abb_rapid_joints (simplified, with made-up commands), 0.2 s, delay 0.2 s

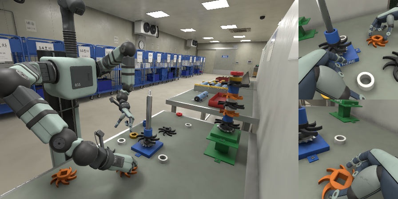R joints 95 40 36 73 -12 -29 -37, 571 -179 30, -25 58 -78, 93 38 -2, 37, tips 13 5 105, 13 73 105, 5 37 62, -9 34 55. L joints 122 -9 7 129 -32 49 8, 418 1 69, 0 -62 -79, -100 0 1, 61, tips 13 11 103, 12 -89 104, 5 -36 62, -8 -34 55. Torso joints 682. Base. Camera 858 -573 437, -43 86 -27, 89 46 4
T_ROB_R: MoveAbsJ [95.3,39.6,36.5,73.1,-12.4,-28.7,-37.0], v10, fine, tool0;
T_ROB_R: g_MoveTo 37.2;
T_ROB_R: Set_thumb [12.9,5.2,104.5];
T_ROB_R: Set_index [12.7,73.3,105.3];
T_ROB_R: Set_middle [5.2,36.7,62.0];
T_ROB_R: Set_ring [-8.6,33.7,55.3];
T_ROB_L: MoveAbsJ [122.2,-8.8,7.4,128.6,-31.7,49.3,7.9], v10, fine, tool0;
T_ROB_L: g_MoveTo 60.9;
T_ROB_L: Set_thumb [12.7,10.7,103.0];
T_ROB_L: Set_index [12.4,-89.3,103.6];
T_ROB_L: Set_middle [5.1,-36.3,62.1];
T_ROB_L: Set_ring [-8.5,-33.6,55.2];
Set_torso [681.7];
Set_base [0.0,0.0,0.0];

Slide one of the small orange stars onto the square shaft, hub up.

T_ROB_R: MoveAbsJ [93.8,39.1,36.7,72.0,-13.1,-28.4,-37.1], v30, fine, tool0;
T_ROB_R: g_MoveTo 10.4;
T_ROB_R: Set_thumb [12.9,18.5,104.6];
T_ROB_R: Set_index [12.7,59.6,105.2];
T_ROB_R: Set_middle [5.2,36.7,62.1];
T_ROB_R: Set_ring [-8.5,33.7,55.2];
T_ROB_L: MoveAbsJ [122.2,-8.8,7.4,128.5,-31.8,49.3,7.8], v10, fine, tool0;
T_ROB_L: Set_thumb [12.8,10.5,102.9];
T_ROB_L: Set_index [12.5,-88.4,103.8];
T_ROB_L: Set_middle [5.1,-36.3,62.2];
T_ROB_L: Set_ring [-8.5,-34.0,54.7];
